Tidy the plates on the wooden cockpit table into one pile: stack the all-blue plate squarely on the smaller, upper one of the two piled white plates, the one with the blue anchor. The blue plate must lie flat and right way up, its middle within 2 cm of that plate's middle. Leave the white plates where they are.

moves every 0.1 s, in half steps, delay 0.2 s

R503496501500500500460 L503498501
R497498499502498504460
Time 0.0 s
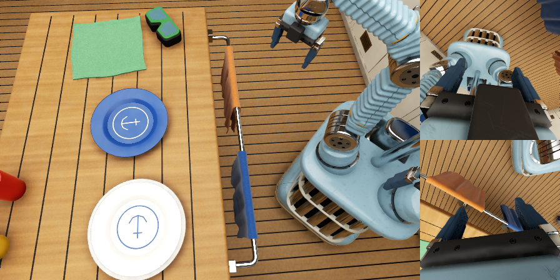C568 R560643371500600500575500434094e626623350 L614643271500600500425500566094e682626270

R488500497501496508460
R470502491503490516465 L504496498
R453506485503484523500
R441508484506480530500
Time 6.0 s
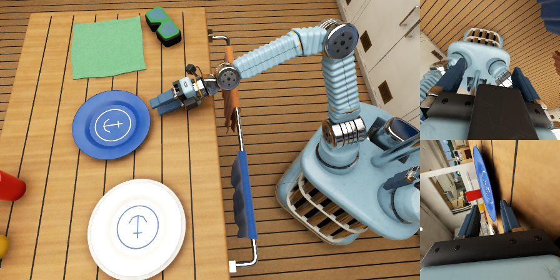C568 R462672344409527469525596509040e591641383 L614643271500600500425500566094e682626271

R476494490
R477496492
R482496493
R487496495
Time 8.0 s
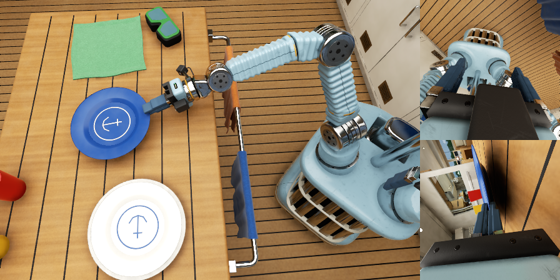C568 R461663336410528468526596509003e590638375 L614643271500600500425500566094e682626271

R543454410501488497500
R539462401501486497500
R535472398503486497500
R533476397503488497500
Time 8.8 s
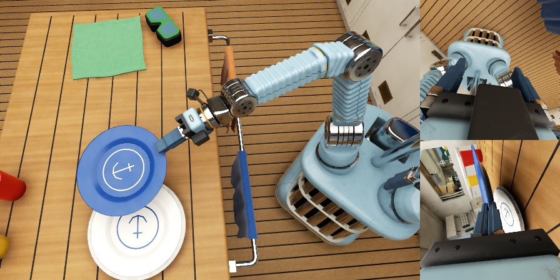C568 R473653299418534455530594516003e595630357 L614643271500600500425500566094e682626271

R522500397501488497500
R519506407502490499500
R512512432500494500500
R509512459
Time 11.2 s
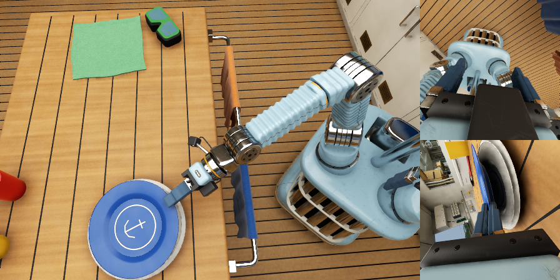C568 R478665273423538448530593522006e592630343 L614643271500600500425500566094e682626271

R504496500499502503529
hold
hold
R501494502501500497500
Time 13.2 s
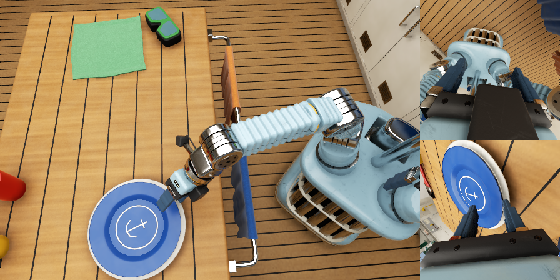C568 R480667275449579465566562544050e583637325 L614643271500600500425500566094e682626271

R553444534e540472538
R556434535
R553430532
R545436529
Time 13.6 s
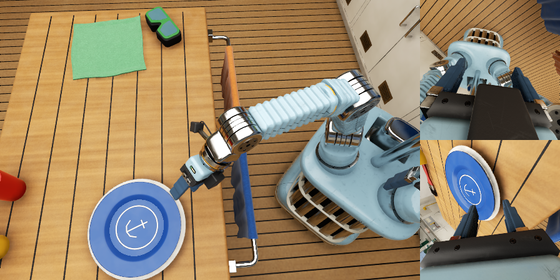C568 R491655282449578465565562544050e591631333 L614643271500600500425500566094e682626271

R535448522
R526462515
R514480507
hold
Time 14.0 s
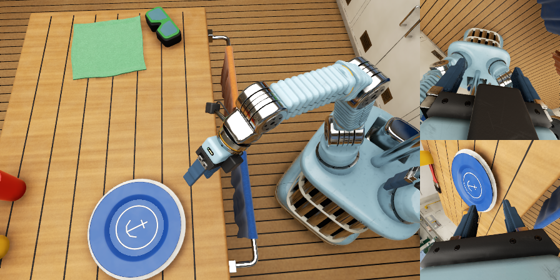C568 R497647286449579465565562544050e595629339 L614643271500600500425500566094e682626271

hold
hold
hold
hold
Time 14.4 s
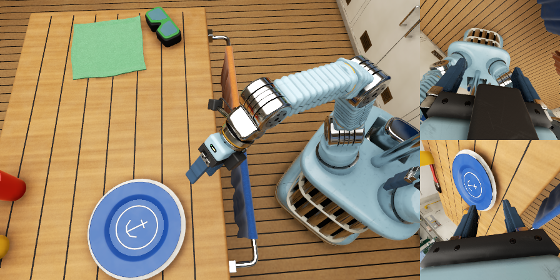C568 R497647287449579465566562544050e595629339 L614643271500600500425500566094e682626271

hold
hold
hold
hold
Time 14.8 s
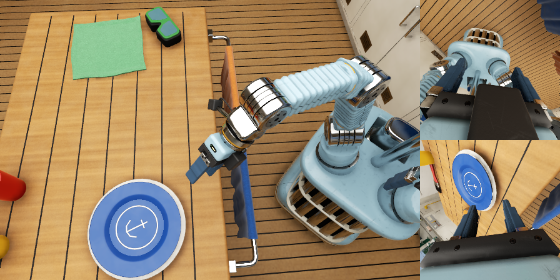C568 R497647287449579465566562544050e595629339 L614643271500600500425500566094e682626271

hold
hold
hold
hold
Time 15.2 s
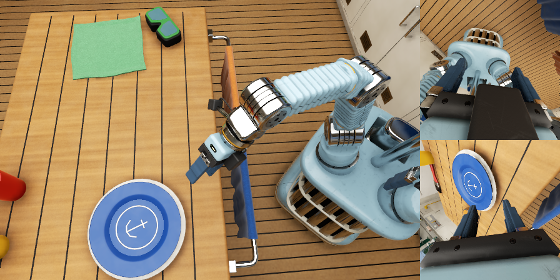C568 R497647287449579465566562544050e595629339 L614643271500600500425500566094e682626271

hold
hold
hold
hold
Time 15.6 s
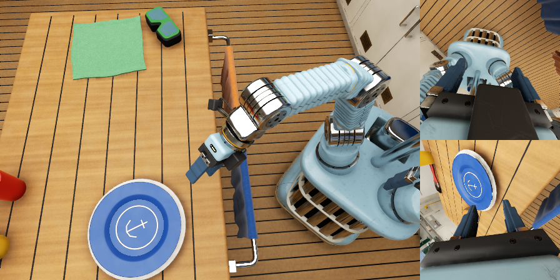C568 R497647287449579465566562544050e595629339 L614643271500600500425500566094e682626271

done
